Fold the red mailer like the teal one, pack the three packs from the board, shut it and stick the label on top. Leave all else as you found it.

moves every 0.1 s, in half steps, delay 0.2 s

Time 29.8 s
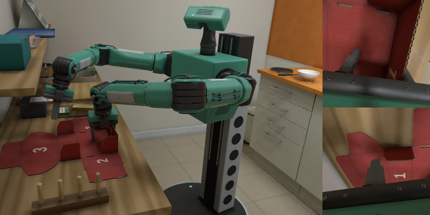C520 R391616522479595478591527531000e420566625 L442633516492597523594499535070e521562450

R498514497501500497500
R497526495500500493500
R500526496502500492500
R504522500504500491500
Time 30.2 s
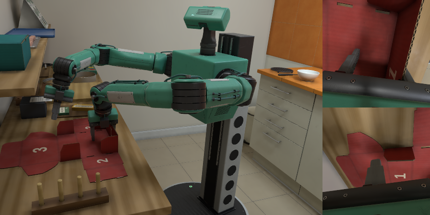C520 R391617521480596478592526531000e420568624 L442633516492597523594499535070e521562450

R508514502504498491500
R509510504504498491500
R509508504503498493500
R511506503503500493500
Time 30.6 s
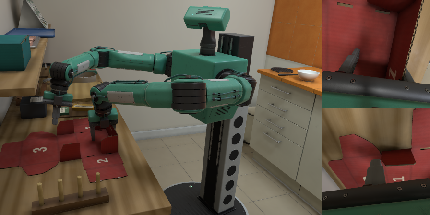C520 R392621521487597480593519532000e420570623 L442633516492597523594499535070e521562450

R512500504
R516496507502500496500
R521492508
R527490509
